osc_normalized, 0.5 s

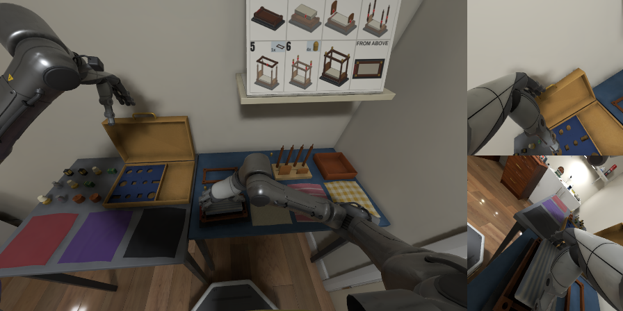R 429 16 72, 12 1 -99, -6 100 0, 104, tips 7 -27 125, 25 124 128, 7 123 129, -11 122 127. L 619 320 372, 0 0 -100, -100 0 0, 104, tips 9 10 133, 25 -112 135, 7 -113 135, -11 -113 131. Base. Head -4 45. Camera 136 -4 631, 70 -5 -71, -7 -100 0

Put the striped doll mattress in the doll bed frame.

[-0.006, 0.005, -0.064, -0.017, -0.011, 0.000, -1.00, 0.000, 0.000, 0.000, 0.001, 0.002, 0.002, 0.000, 0.000, 0.000, 0.000, 0.000, 0.000, 0.000, 0.000, 0.000, 0.000, 0.000, 0.000, -1.00, 0.000, 0.000, 0.000, 0.000, 0.000, 0.000, 0.000, 0.000, 0.000, 0.000, 0.000, 0.000, 0.000, 0.000, 0.000, 0.000, 0.000]
